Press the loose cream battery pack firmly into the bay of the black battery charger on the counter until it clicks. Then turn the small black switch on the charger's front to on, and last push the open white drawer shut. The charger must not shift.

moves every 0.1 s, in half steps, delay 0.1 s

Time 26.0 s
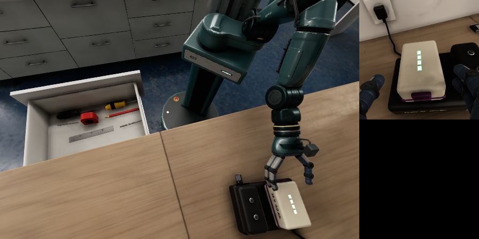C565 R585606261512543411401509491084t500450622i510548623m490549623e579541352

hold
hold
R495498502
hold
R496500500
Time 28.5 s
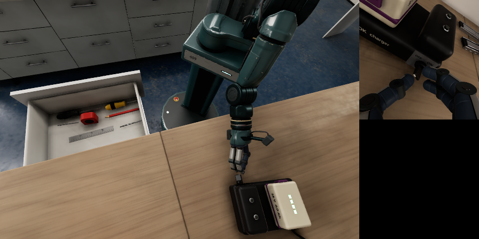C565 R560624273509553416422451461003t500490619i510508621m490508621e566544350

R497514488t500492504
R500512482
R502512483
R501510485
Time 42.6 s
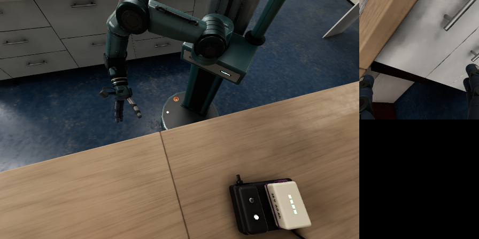C565 R464648325525547415424564514106t500436622i510563623m490562623e478571372

hold
hold
hold
hold
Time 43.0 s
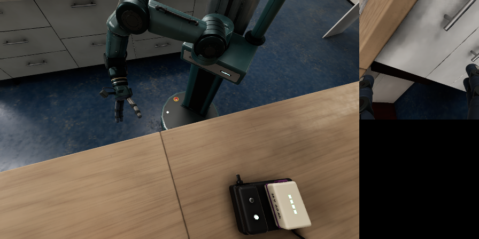C565 R464648325525547415424564514106t500436622i510563623m490562623e478571372

done
